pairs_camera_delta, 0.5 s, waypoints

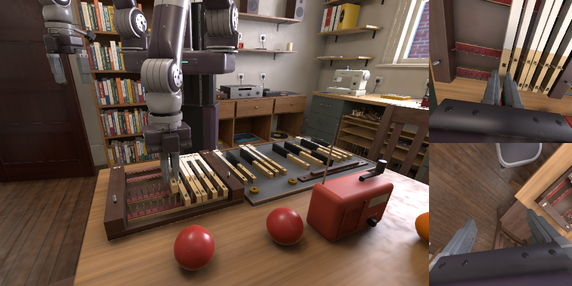R -448 -203 630, -1 93 37, 96 11 -25, 94. L -104 77 473, -1 93 37, 92 -14 36, 11. Base. Camera 341, 1 -93 -36

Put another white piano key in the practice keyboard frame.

R: position x=+0 y=+0 z=+0 | L: position x=+0 y=+11 z=+4 rotation rx=+0.0 ry=-0.1 rz=+0.0 grip=-11 | base forward=+0 left=+0 turn_left=+0.0
